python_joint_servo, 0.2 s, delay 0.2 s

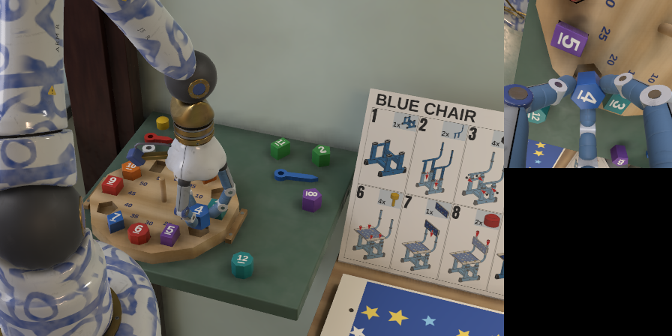R joints -26 30 -42 133 42 30 -43, 385 -66 65, 1 0 -100, 99 -13 1, 28, tips 0 -22 147, 19 11 147, -19 10 147. Torso joints 542. Base. Camera -544 -453 935, 75 24 -62, 30 -95 0
arm.servo_j([-0.449, 0.520, -0.736, 2.323, 0.730, 0.527, -0.745])
arm.gripper.move(0.028)
arm.move_thumb(0.000, -0.022, 0.147)
arm.move_index(0.019, 0.011, 0.147)
arm.move_middle(-0.019, 0.010, 0.147)
torso.move(0.542)
base.move(0.000, 0.000, 0.000)

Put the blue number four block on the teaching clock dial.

arm.servo_j([-0.430, 0.531, -0.717, 2.323, 0.748, 0.519, -0.762])
arm.gripper.move(0.013)
arm.move_thumb(0.000, -0.018, 0.145)
arm.move_index(0.013, 0.007, 0.144)
arm.move_middle(-0.012, 0.007, 0.144)
